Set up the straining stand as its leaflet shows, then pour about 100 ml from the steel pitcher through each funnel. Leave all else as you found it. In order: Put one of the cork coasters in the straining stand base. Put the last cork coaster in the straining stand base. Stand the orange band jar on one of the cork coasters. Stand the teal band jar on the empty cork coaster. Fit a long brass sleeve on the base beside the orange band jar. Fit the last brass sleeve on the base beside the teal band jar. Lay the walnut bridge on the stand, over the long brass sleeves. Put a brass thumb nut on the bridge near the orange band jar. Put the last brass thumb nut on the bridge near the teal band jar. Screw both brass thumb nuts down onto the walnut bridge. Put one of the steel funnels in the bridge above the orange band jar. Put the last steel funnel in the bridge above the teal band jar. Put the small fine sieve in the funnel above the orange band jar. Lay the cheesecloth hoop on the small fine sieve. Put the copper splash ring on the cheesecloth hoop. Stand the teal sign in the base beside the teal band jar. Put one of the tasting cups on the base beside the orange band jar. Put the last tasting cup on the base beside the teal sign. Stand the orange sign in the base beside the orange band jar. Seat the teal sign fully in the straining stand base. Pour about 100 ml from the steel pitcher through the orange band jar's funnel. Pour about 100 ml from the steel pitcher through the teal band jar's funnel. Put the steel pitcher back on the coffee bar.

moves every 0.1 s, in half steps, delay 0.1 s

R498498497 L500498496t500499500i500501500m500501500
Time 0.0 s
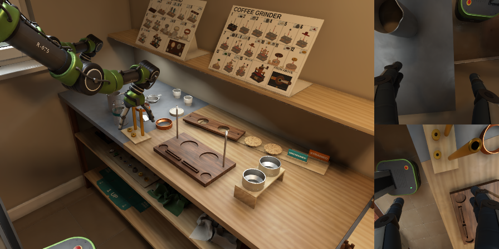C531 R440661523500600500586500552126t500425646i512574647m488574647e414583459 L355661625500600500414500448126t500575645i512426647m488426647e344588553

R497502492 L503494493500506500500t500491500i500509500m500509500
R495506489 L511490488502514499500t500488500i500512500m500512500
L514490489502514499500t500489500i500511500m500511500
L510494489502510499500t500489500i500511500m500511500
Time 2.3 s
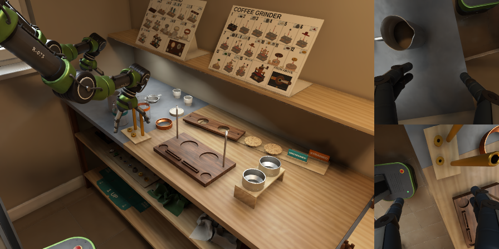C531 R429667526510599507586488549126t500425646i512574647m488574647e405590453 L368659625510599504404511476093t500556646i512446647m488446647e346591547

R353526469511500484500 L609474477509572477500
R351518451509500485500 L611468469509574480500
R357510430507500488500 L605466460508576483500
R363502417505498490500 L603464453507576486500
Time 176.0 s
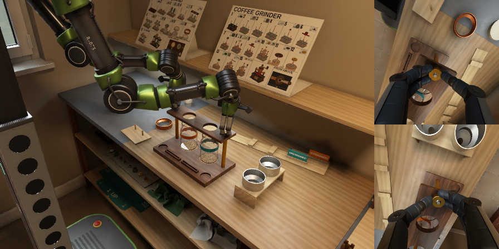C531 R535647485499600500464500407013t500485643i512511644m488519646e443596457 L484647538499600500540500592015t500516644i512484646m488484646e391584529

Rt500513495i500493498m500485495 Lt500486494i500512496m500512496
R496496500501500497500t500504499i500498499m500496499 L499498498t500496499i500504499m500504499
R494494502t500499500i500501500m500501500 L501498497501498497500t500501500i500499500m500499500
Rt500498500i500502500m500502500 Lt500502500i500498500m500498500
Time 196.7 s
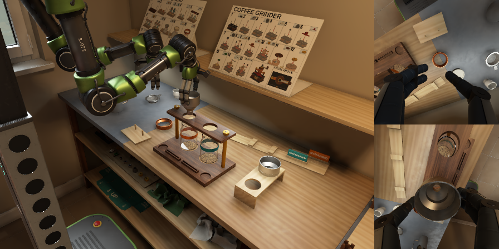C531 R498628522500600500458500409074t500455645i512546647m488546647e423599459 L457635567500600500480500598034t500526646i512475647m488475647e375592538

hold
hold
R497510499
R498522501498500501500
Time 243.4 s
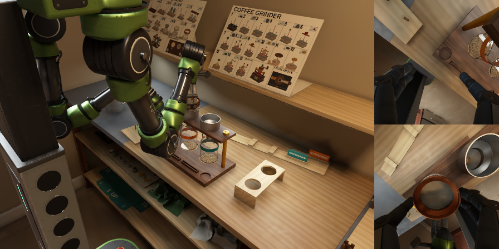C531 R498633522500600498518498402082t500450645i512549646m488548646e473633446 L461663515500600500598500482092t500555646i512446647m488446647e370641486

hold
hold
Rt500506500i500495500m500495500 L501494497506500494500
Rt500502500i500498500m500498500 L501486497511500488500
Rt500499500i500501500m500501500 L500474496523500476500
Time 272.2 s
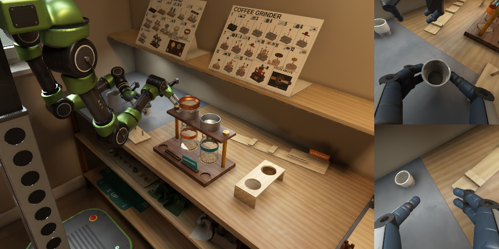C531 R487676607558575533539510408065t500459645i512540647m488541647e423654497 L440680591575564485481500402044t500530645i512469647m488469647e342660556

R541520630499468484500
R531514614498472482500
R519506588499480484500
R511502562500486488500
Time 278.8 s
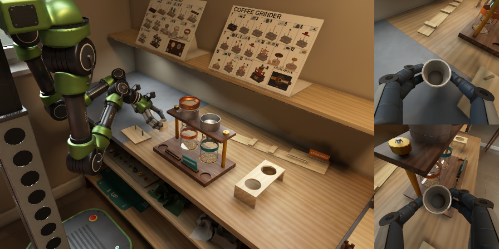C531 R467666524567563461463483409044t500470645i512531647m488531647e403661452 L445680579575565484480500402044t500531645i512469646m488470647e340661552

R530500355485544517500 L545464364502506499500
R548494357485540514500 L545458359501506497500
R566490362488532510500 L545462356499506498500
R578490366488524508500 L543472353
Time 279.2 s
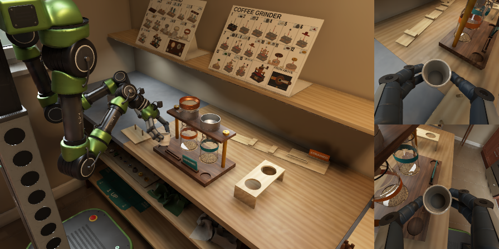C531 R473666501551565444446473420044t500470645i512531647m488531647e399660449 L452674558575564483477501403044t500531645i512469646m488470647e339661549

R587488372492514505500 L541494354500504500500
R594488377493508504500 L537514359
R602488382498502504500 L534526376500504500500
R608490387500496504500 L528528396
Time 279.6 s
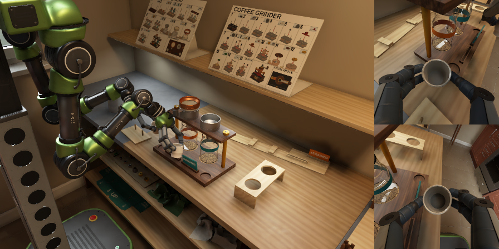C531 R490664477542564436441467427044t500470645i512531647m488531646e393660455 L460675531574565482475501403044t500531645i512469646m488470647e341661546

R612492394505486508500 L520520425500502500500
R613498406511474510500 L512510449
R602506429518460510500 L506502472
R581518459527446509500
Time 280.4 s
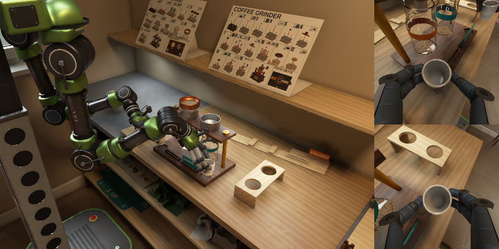C531 R514671464558579482488486402044t500470645i512531647m488531646e402661465 L464677519574565481474501403044t500531645i512469646m488470647e343661545

R469534537529458493500 Li500509498
R484522515518472495500
R496512500511484498500
hold
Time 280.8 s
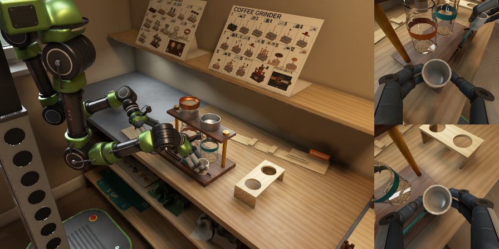C531 R510676469562578505508500400044t500470645i512531647m488531646e398661466 L464677520574565481474501403044t500531645i512469646m488470647e343661545

hold
hold
hold
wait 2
R497498502 L497500502
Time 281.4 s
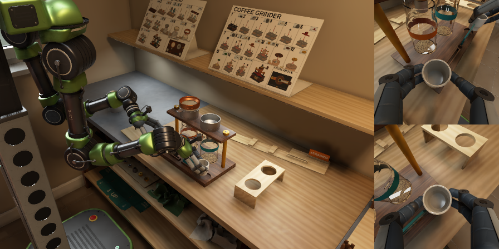C531 R510677469562579506509501400044t500470645i512531647m488531646e398661466 L464677520574565481474501403044t500531645i512469646m488470647e343661545

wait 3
L497498499
hold
L499498498501500502500
R506504501 L503504498502500506500
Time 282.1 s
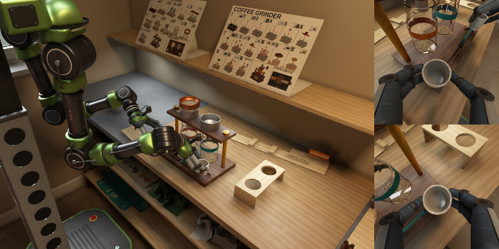C531 R510677470562579506509501400044t500470645i512531647m488531646e398661466 L464677520574565481474501403044t500531645i512469646m488470647e343661545

R513512501 L512512497504500509500
R518520502499502503500 L515518497503500512500
R518522502 L517518496504500509500
R511516502 L508514497502500506500
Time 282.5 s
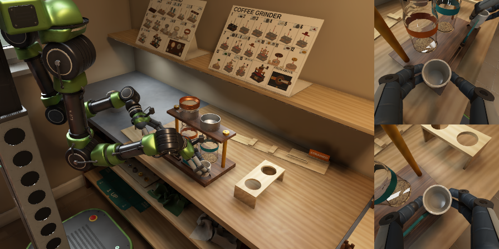C531 R513680470561579505509500400044t500470645i512531647m488531646e400661465 L466680519569570482474501403044t500531645i512469646m488470647e348660545

hold
hold
L497498499500500500500
L497498499
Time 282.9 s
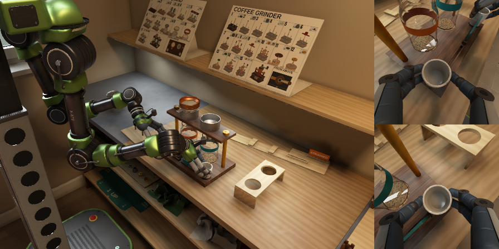C531 R514681470561579505508500400044t500470645i512531647m488531646e400661465 L467681519569571482474501403044t500531645i512469646m488470647e349660545

hold
L497502499
L497504499
L497506499
L497508499
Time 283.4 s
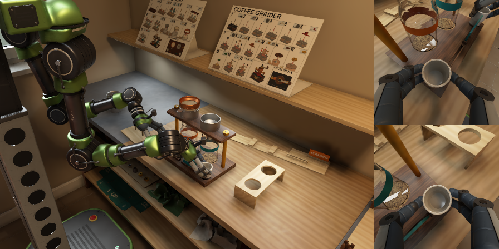C531 R514681470561579505508500400044t500470645i512531647m488531646e400661465 L467682519568571483474501403044t500531645i512469646m488470647e349660545

L497508499
L497510499
L498508501
L497508502
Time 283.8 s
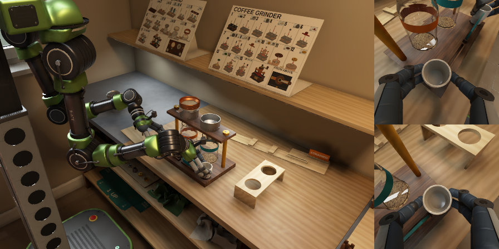C531 R514681470561579505508500400044t500470645i512531647m488531646e400661465 L467683519568571483474501403044t500531645i512469646m488470647e348660544

hold
L496502500
L497498499
hold
hold
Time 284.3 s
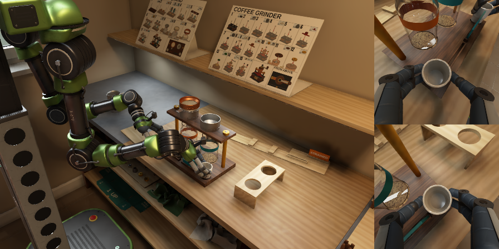C531 R514681470561579505508500400044t500470645i512531647m488531646e400661465 L467685519568571483474501403044t500531645i512469646m488470647e348660545

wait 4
L496498500
R497502499
R497504499
R497508499
R497508499
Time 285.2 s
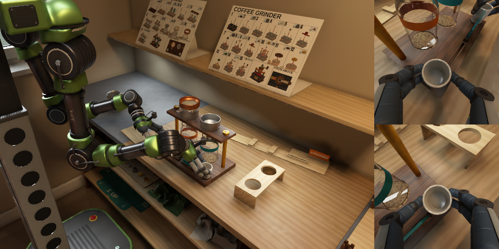C531 R514682470561579505508500400044t500470645i512531647m488531646e400661465 L467684519568571482474501403044t500531645i512469646m488470647e348660545

R498508501 Lt500490498m500510497
R498508501
R498506501
R496504500
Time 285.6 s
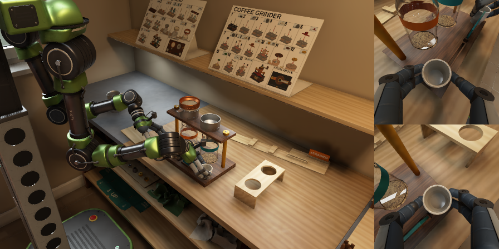C531 R514684470560579505508500400044t500470645i512531647m488531646e400661465 L467684519568571482474501403044t500531645i512469646m488470646e348660545

hold
hold
hold
Rt500507499i500493499m500493499 Lt500493499i500506499m500507498
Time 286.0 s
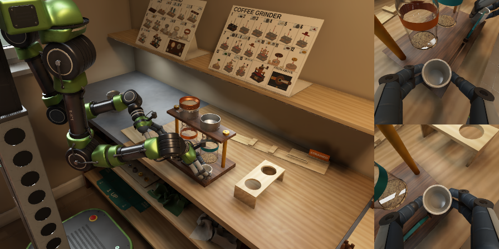C531 R514684470561579505508500400044t500470645i512530647m488531646e399661465 L467684519568571482474501403044t500531645i512469646m488470646e348660545

Rt500502500i500498500m500498500 Lt500498500i500502500m500502500
Rt500499500i500501500m500501500 Lt500501500i500499500m500499500
Rt500498500i500502500m500502500 Lt500502500i500498500m500498500
Rt500497500i500503500m500504500 Lt500503500i500497500m500497500
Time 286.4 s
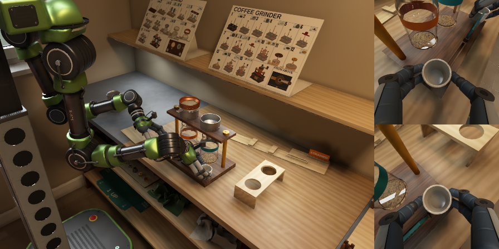C531 R514684470561579505508500400048t500467645i512532647m488532647e399661465 L467685519568571482474501403048t500533646i512468646m488469646e348660545

Rt500496500i500504500m500504500 Lt500505500i500496500m500496500
Rt500493500i500507500m500506500 Lt500507500i500493500m500493500
Li500495500
hold
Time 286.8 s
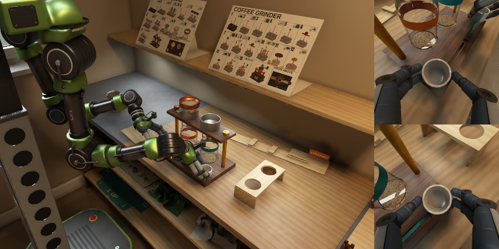C531 R514684470561579505508500400058t500462645i512537647m488537647e399661465 L467684519568571482474501403058t500538646i512463646m488464646e348660545

Rt500498500
Rm500501500
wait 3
R497496499 L498496501
R497486499 L498488501
R497472499 L496474500
R498448497 L493456500
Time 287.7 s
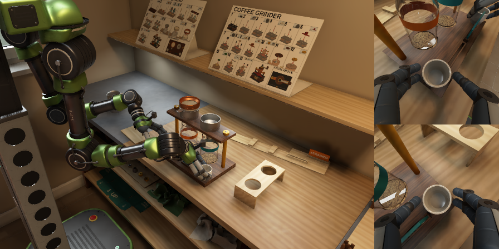C531 R514683470561579505508500400063t500460645i512539647m488539647e400661465 L467683519568571482474501403062t500540646i512461646m488461646e348660545

R495426492502502499500 L486438500
R492400477506506498500 L471416502
R492380465512510497500 L451400505
R504366459517516496500 L436386508
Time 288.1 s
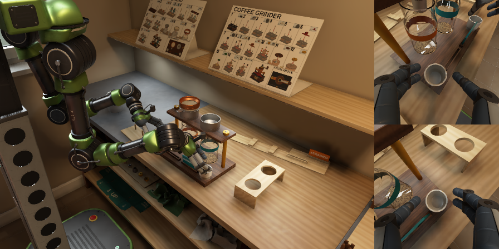C531 R513670468561579506506502400063t500460645i512539647m488539647e405662464 L464672519568571482474501403062t500540646i512461646m488461646e348660545

R522362467521520496500 L432380509
R553370487523522495500 L432378509
R579386511523522495500 L434384509
R600422540519520497500 L442398506
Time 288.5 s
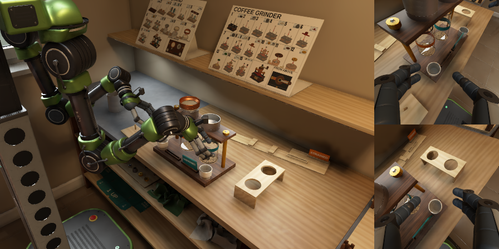C531 R519647463564577508495515401063t500460645i512539647m488539647e421660460 L452652521569571483474501403062t500540646i512461646m488461646e347660545

R605460563514518500500 L451418505
R595496570508514502500 L464442504
R576514563505510504500 L475462502
R553512545502508503500 L486478500
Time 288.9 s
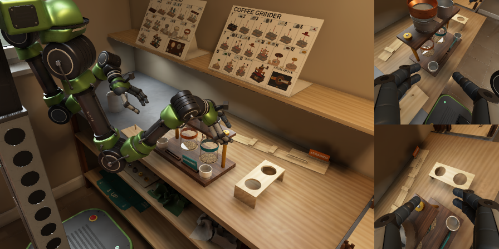C531 R535640472564576508485522404063t500460645i512539647m488539647e432658460 L445639521568571483474501403062t500540646i512461646m488461646e350660545

R532502527
R516496514502504499500
hold
hold
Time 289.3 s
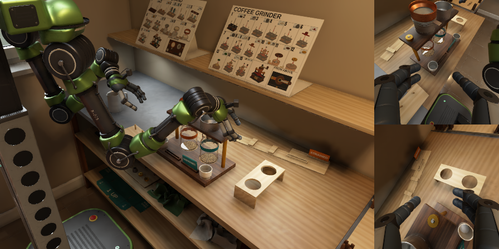C531 R543641478563577506481523405063t500460645i512539647m488539647e437656462 L444636521568571483474501403062t500540646i512461646m488461646e351659545

hold
B500499500
B499495502
B497487505
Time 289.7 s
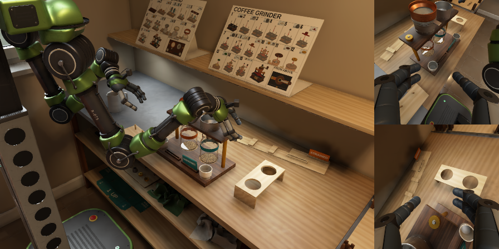C531 R543641478563577507481524405063t500460645i512539647m488539647e437656462 L444636521568571482474501403062t500540646i512461646m488461646e351659545

B495477509
B494467512
B492459515
B491453517
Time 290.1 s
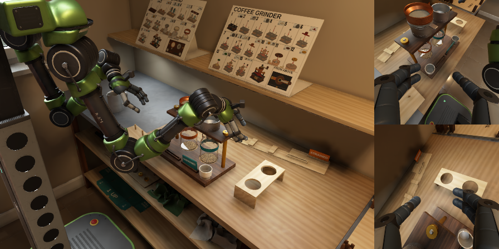C531 R550641474563577509484524404063t500460645i512539647m488539647e445656453 L450636513569571485478501403062t500540646i512461646m488461646e356659534

L501500497 B490447520
B489442522
B488438523
B488436524
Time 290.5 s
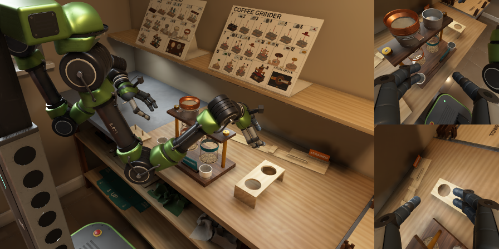C531 R565641465562577513490524403063t500460645i512539647m488539647e461656439 L462636499570571489484501401062t500540646i512461646m488461646e367659513

B488435524
B488435524
B488437523
B489440523
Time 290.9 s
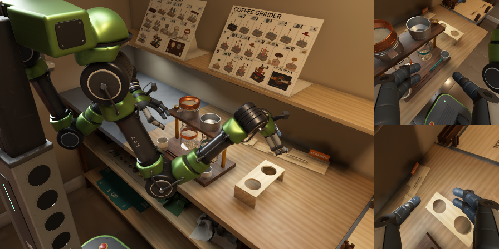C531 R582641457561577517497524403063t500460645i512539647m488539647e480656423 L477637483570571494491501400062t500540646i512461646m488461646e381659491

B490445521
B491450519
B492457516
B493465513
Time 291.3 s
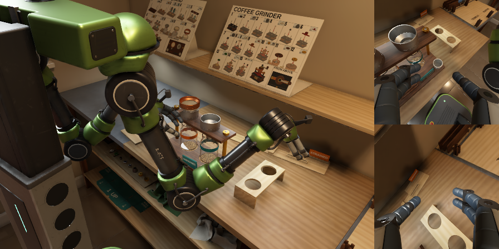C531 R596641451560577521503524403063t500460645i512539647m488539647e496656412 L489637471570571498497501400062t500540646i512461646m488461646e393659474

B494473510
B496482507
B498491503
hold
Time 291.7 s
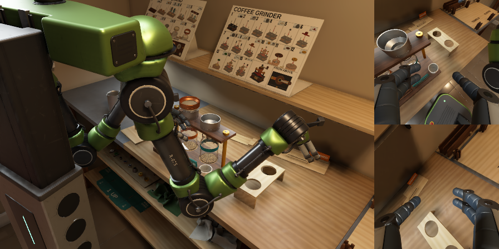C531 R601641449560577522505524403063t500460645i512539647m488539647e502656408 L494637467571571500499501400062t500540646i512461646m488461646e398659467

hold
hold
hold
hold
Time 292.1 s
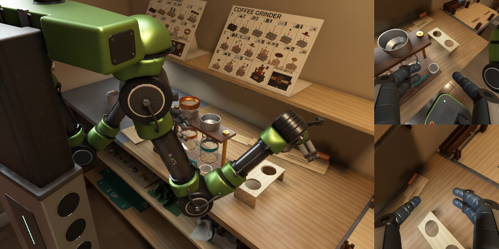C531 R600641450560577522505524403063t500460645i512539647m488539647e502656408 L494636468571571500499501400062t500540646i512461646m488461646e398659468

R499500498 L499500498
R496508500e500510500 L496508500e500510500
R496522500e500524500 L496524500e500524500
R496538500e500540500 L496542500e500540500
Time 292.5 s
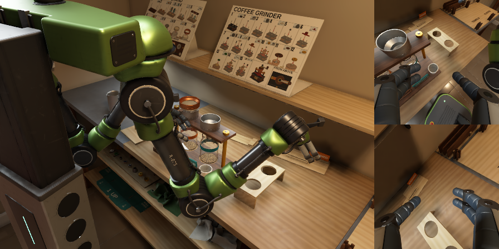C531 R601642449560577522505524403063t500460645i512539647m488539647e502657408 L494637467571571500499501400062t500540646i512461646m488461646e398660468

R497554499e497550499 L497556499e494550499
R497560499e494554499 L497560499e493554497
R497558499e497554499 L497556499e496554498
R497554499e498552501 L497554499e497552499
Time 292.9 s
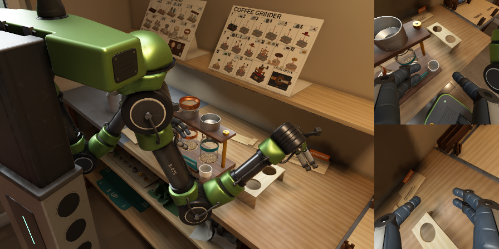C531 R601652449560577522505524403063t500460645i512539647m488539647e501665408 L494647467571571500499501400062t500540646i512461646m488461646e397667467

R497550499e500552500 L497552499e500552500
R497548499e503550501 L497550499e503552501
R497550499e501552502 L497550499e501552502
R497548499e503552501 L497548499e503552501
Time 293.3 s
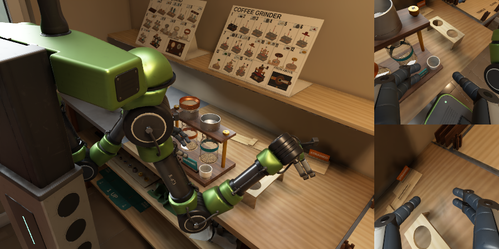C531 R601662449560577522505524403063t500460645i512539647m488539647e501676408 L494658467571571500499501400062t500540646i512461646m488461646e397679467

R497548499e501552502 L497550499e503552501
R497542499e506550501 L497544499e506552501
R497532499e508544502 L497532499e511544502
L497516499e509528503
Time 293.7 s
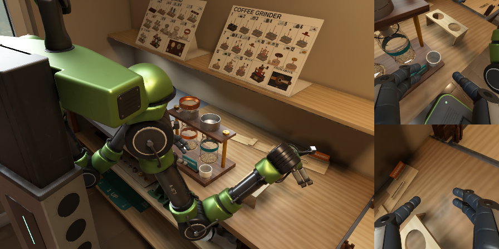C531 R601670449560577522505524403063t500460645i512539647m488539647e501685408 L494666467571571500499501400062t500540646i512461646m488461646e397688467

hold
hold
hold
hold
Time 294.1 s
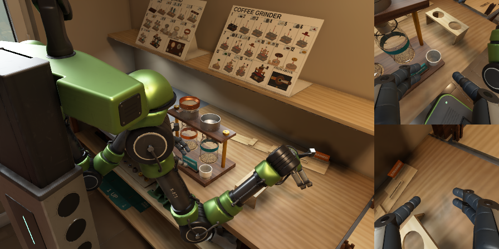C531 R601671449560577522505524403063t500460645i512539647m488539647e502686408 L494666467571571500499501400062t500540646i512461646m488461646e398689468

R500498500t500501500i500499500m500499500
R508500505504502502500t500509500i500491500m500491500
R522500508509504506500t500512500i500488500m500488500
R549500495520502516500t500512500i500488500m500488500
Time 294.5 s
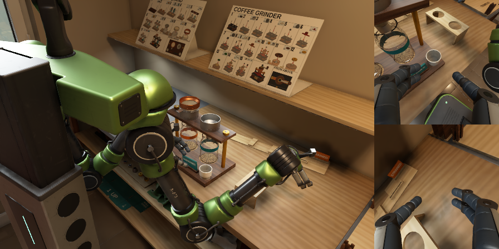C531 R602671450559578523504526403049t500467646i512533647m488533647e503686408 L494666467571571500499501400062t500540646i512461646m488461646e398689468

R575500480530500524500t500512500i500488500m500488500
R605502482532502532500t500504499i500496499m500496499
R622506504524508534500t500514496i500489497m500489497
R614508555507524529500t500502500i500498500m500498500
